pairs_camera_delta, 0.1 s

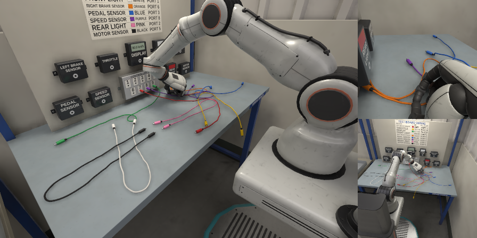R -25 -159 1086, -9 53 85, 97 -14 19, 0, tips 27 56 155, 29 73 157, 9 62 102, -15 57 91, -30 56 82. Base. Camera 422, -2 -86 -52

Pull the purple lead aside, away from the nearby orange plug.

position x=+0 y=+1 z=+0 thumb thumb_x=+1 thumb_y=+20 thumb_z=-12 index index_x=+2 index_y=-19 index_z=-14 middle middle_x=+0 middle_y=+0 middle_z=-5 ring ring_x=+0 ring_y=+0 ring_z=-4 little little_x=+1 little_y=+1 little_z=-4
